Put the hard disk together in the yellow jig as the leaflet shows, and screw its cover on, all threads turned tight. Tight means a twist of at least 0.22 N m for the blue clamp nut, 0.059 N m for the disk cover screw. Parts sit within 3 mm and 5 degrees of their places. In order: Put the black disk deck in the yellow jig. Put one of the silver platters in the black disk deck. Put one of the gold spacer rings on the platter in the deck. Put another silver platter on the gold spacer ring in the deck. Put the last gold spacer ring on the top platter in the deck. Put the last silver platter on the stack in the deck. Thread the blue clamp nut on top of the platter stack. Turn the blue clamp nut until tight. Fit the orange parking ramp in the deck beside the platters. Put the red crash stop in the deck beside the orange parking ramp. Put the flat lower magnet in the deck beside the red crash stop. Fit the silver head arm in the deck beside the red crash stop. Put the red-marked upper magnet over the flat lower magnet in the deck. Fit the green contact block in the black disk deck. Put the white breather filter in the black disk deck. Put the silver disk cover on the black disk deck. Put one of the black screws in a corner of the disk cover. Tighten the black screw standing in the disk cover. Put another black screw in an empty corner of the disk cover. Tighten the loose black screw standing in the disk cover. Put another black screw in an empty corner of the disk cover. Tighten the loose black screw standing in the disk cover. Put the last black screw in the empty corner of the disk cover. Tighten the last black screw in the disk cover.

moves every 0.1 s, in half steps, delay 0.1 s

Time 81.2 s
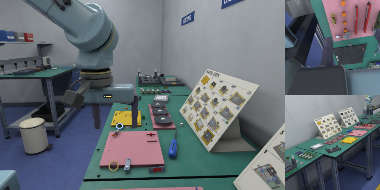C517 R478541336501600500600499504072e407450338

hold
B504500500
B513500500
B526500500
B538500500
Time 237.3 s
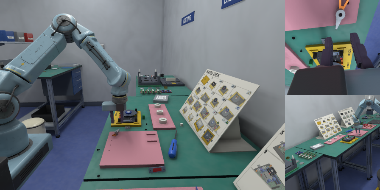C517 R477581424501600499400501492031e418479449

R494514469500546500500e512524516
R495514476500534500500
R498510486
R500504496500504500500
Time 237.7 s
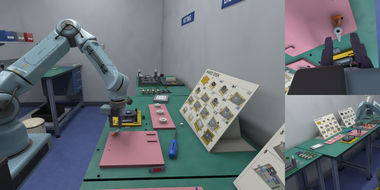C517 R476583417501600499404502528031e420484452

hold
hold
R497510501500498500493
R496520500
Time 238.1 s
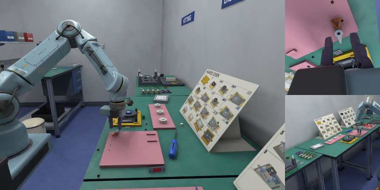C517 R476584417501600499404502530031e421484452

R497522501
R497516501501498498496
R497508501
R497502501500500500500
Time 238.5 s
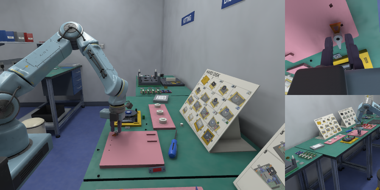C517 R476588417502600499404502528020e422486453

hold
hold
hold
R498500499500500500480
hold
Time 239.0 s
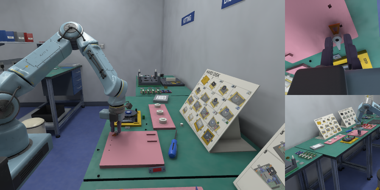C517 R475588417502600499404502528020e422486453

R500500500
hold
hold
hold
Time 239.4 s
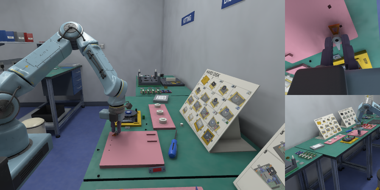C517 R475588417502600499404502528016e422486453

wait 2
R500486500
R501470503
R501462512500494500500
R503464523500488500500
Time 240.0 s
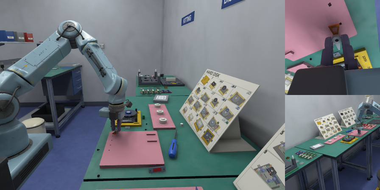C517 R475585417502600499404502528016e420484452

R504466539500476500500
R506468555500462500500
R507474569500450500500
R509482578500442500500
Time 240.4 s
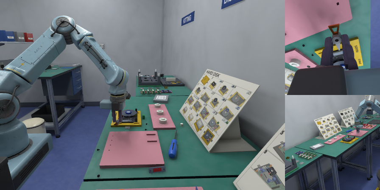C517 R476578425502600500401502511016e414479452

R510494581500440500500
R509504578500442500500
R508514576500444500500
R507520569500448500500
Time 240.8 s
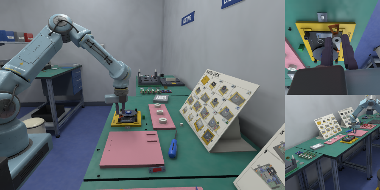C517 R478576442502600500406501467016e411478453

R505522557500458500500
R505520542501472498500
R503512523501486498500
hold
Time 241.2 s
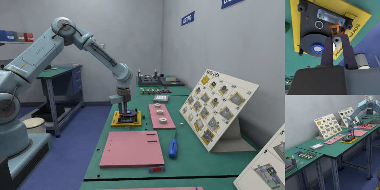C517 R479580455502600500420501440016e412481455

hold
hold
hold
R500504500
R502508501499502502500
